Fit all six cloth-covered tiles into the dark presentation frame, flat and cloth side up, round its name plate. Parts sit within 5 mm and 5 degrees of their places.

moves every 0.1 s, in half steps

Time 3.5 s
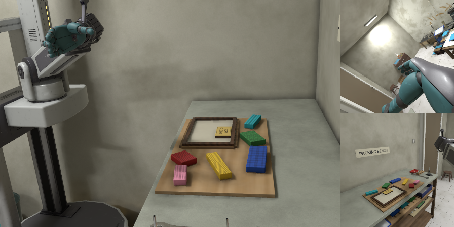C519 R432530500546504411411506455093t515490622i521603619m504605623r487605619l472601598e418539575

R503500500
B503495500
B510485500
B518473500
B522466500
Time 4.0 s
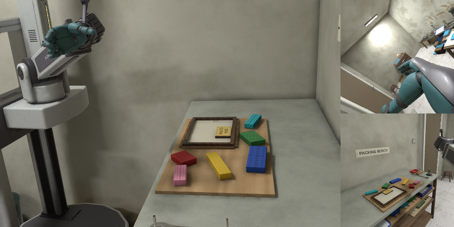C519 R435530492546504411411506455093t515490622i521603619m504605623r487605619l472601598e420539568

B519469500
B512481500
R498496507
hold
hold
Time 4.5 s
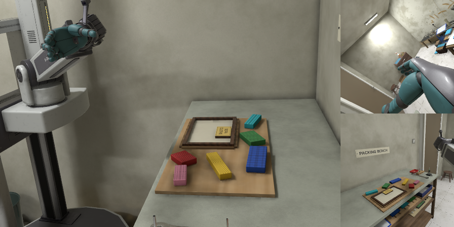C519 R437530484546503411411506454093t515490622i521603619m504605623r487605619l472601598e423539559

hold
hold
hold
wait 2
Ri499500500m500493501r500498501
Ri497500500m500469498r500479503l500492504
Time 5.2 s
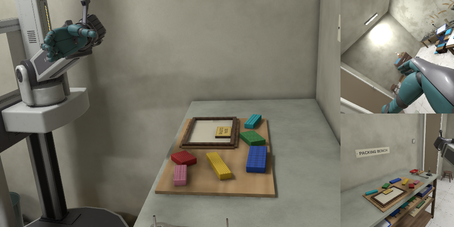C519 R437530484546504411411506455093t515490622i521603619m504601623r487604620l472601598e423539559

Ri495500500m501449485r500454495l502470507
Rm502445472r503435471l507443493
Ri497500500m502462471r504449461l510441473
Rl508462470
Rm501493491r501492484l504485476
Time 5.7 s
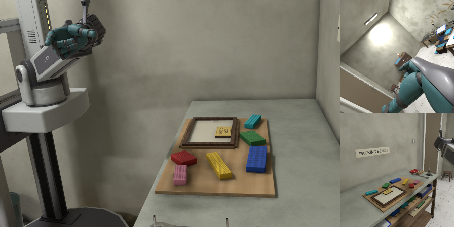C519 R437530484546504411411506455066t515490622i516603619m506539593r491534586l480535579e423539559

Rm500496493l502498491
Rm500498494r500497493l501499495
R510496497497498505500l501499497
R528486492489492515500
R552478490478484529500
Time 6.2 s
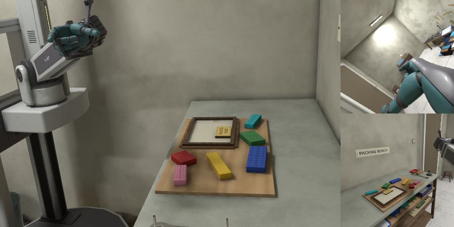C519 R440528483549502413413498451065t515490622i516603619m506537587r491531579l482532571e424540558

R582472491469476544500r500500499
R614478495461468559500
R644494506456460574500
R669524519455452589500
R683566533455448599500
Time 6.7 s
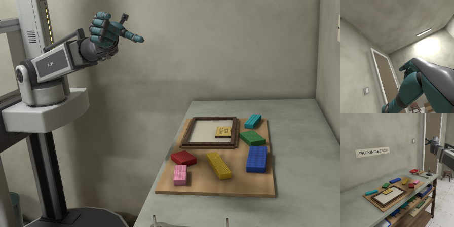C519 R475528485571513431455433441065t515490622i516603619m506537587r491531579l482532570e432548553

R684614546459444606500
R663654553466444611500
R629682553473448610500
R590690550479454602500
R553684544486460591500
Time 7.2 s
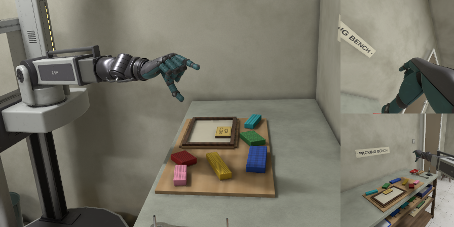C519 R509572499561563452552423463065t515490622i516603619m506537587r491531579l482532570e442563547

R526660533491466579500
R505620522494476560500
R498576513497484539500
R498534507500492518500
R500510500502498506500
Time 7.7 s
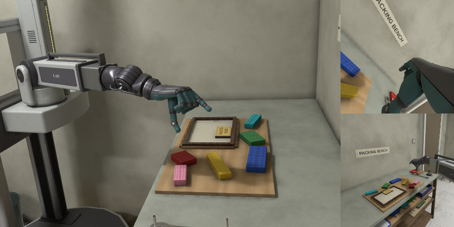C519 R509595504541581457582447477065t515490622i516603619m506537587r491531579l482532570e446569545

R502500499
hold
hold
hold
R498506501500498503500t500503500i500498501
R497512503501498507500t500505500i500496501
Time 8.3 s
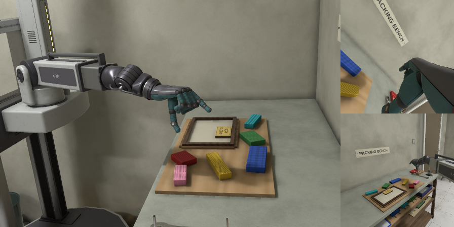C519 R509596504540582458582448477063t515491622i516602619m506537587r491531579l482532570e446569545

R496516501502498509500t500505500i500496501
R496516501501498510500t500506500i500495501
R493520501500496513500t500507500i500494502
R493526504502494514500t500509500i500494502
R491530502501494517500t500511500
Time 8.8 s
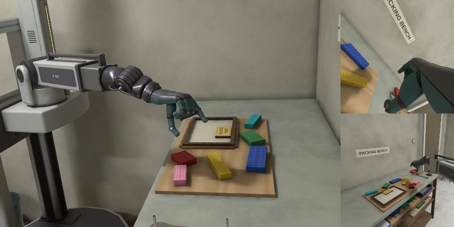C519 R507601504532586460588457479048t515502622i516594621m506537587r491531579l482532570e446570544

R490532503501494517500t500511500i500494501
R490532503500494518500t500510500i499492501
R490534503500494518500t500507500i499490501
R490534503500494518500i500492501
R488536505500494518500t500496500i500491501r500500499
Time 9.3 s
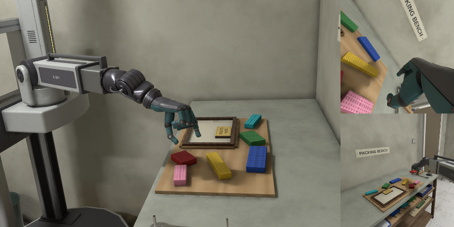C519 R503610505520590461595472484031t515514622i515583623m506537587r491531579l482532570e447572543

R490536506498494520500t500502500i501486500m500498497r500499496l501499498
R491534505498494520500t500496500i500499500m500499500r500500499l501500500
R490534503498494520500t500501500l500500501
R490534503498494520500i499504500m500501501
R490532503497494518500t500503500i500503500m500501501
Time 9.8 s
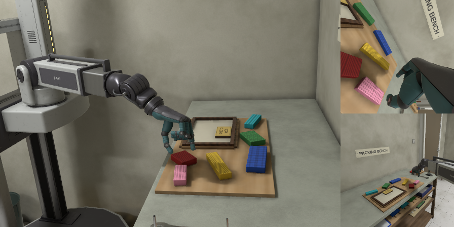C519 R500619507507592460599488490030t515512622i515579623m506536586r491531578l482532570e449575543

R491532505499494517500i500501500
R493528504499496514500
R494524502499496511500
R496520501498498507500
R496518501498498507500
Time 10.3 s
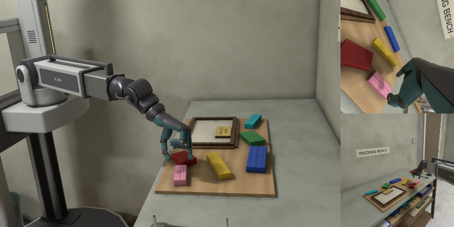C519 R497626507499591459600498494029t515514622i515580623m506536587r491531578l481532570e451578543

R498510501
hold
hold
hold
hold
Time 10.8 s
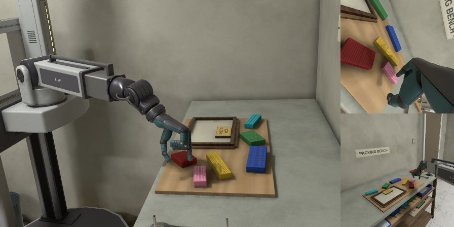C519 R497627507498591459600500494029t515514622i515580623m506536587r491531578l481532570e451578543

R509508498
R516514497498500501500
R517518496
R515516496
R513516497500502500500
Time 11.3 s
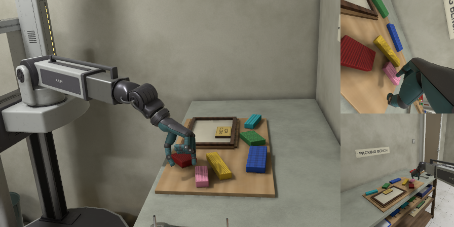C519 R500630507497591458600500494029t515514622i515580623m506536587r491531578l481532570e454581543

R513516497
R509512498
R504504499500500503500
R500500500
R500500500500500500500
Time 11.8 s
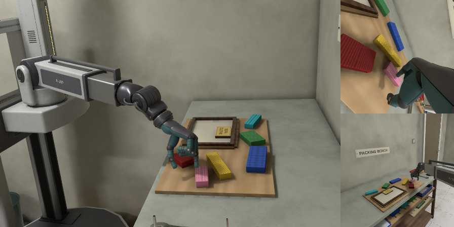C519 R502632507496591458600501493029t515514622i515580623m506536587r491531578l481532570e457582542

hold
hold
R512496495
R525492492499498498500
R542494491497498500500
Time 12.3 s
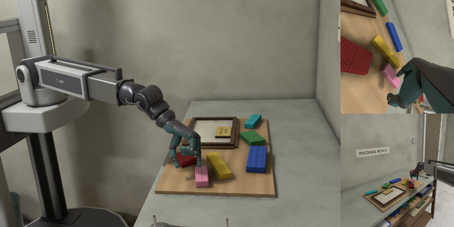C519 R505631506497590457600500494029t515514622i515580623m506536587r491531578l481532570e458582542

R551498488
R546504490498498501500
R532508491
R515506496
hold
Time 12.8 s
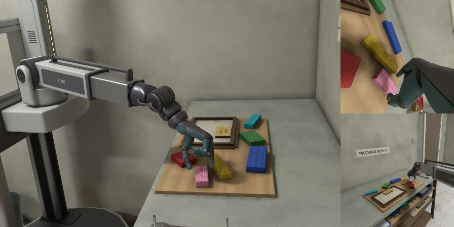C519 R513632504497590457600501495029t515514622i515580623m506536587r491531578l481532570e467583539

hold
R501516502
R503530500499498498500
R503534500
R500530500500500500500
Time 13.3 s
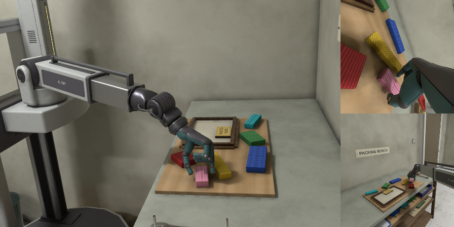C519 R513637504498590456600501496029t515514622i515580623m506536587r491531578l481532570e467587539

R500518500
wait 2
Rt500503500i500499500
Rt500504500i500497500
R502502499
hold
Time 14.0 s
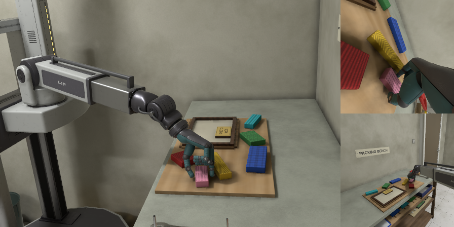C519 R513639504497590456600501495024t515518622i516578623m506536587r491531578l481532570e467589539

hold
R500500500t500501500i500498500
Rt500496500
hold
Ri500495500
Ri500493500
Ri499492500
